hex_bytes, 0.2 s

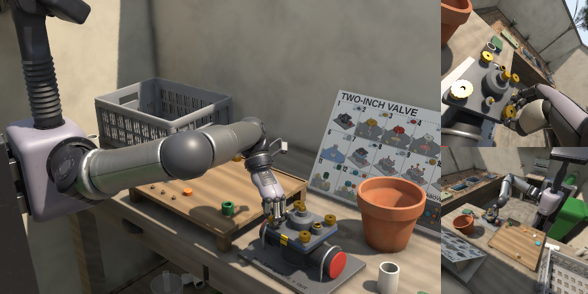R 95 646 999, 0 100 0, 35 0 -94, 16, tips 7 25 104, 20 52 105, 2 53 105, -8 36 47. Base. Camera 768, -2 42 91, 100 4 0

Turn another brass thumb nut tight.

7F57F47F98008047F0FD97756CA8A88168898447F0893852800800800800800800
